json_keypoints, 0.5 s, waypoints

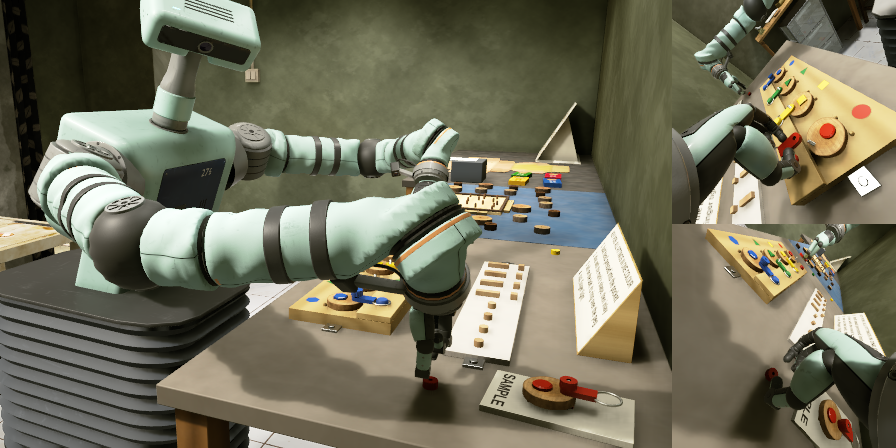R 665 -278 823, 0 0 -100, 2 100 0, 15, tips 14 20 91, 14 58 92, 5 36 62. L 550 126 850, 1 -5 -100, -6 100 -5, 5, tips 14 -26 90, 15 -50 92, 5 -37 57. Base. Camera 776 -846 1118, -35 91 -23, 93 37 1
{"right": {"points": [664.8, -277.9, 943.0, 664.6, -295.5, 823.0, 665.2, -260.6, 823.0], "thumb": [14.1, 19.8, 90.8], "index": [14.0, 58.5, 91.7], "middle": [5.1, 36.1, 61.8]}, "left": {"points": [548.8, 131.7, 969.4, 548.9, 138.1, 848.9, 550.3, 113.6, 850.1], "thumb": [14.4, -26.0, 89.9], "index": [15.1, -49.8, 91.7], "middle": [5.4, -36.5, 57.0]}, "base": [0.0, 0.0, 0.000]}

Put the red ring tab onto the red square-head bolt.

{"right": {"points": [665.0, -278.1, 942.7, 664.7, -295.7, 822.7, 665.4, -260.7, 822.7], "thumb": [13.7, 19.8, 90.8], "index": [13.9, 58.5, 91.7], "middle": [5.1, 36.2, 61.3]}, "left": {"points": [543.0, 134.2, 961.2, 542.5, 139.6, 840.9, 543.0, 118.2, 841.8], "thumb": [14.5, -28.1, 89.1], "index": [15.1, -47.1, 90.6], "middle": [5.4, -36.5, 56.9]}, "base": [-0.1, 0.2, 0.000]}
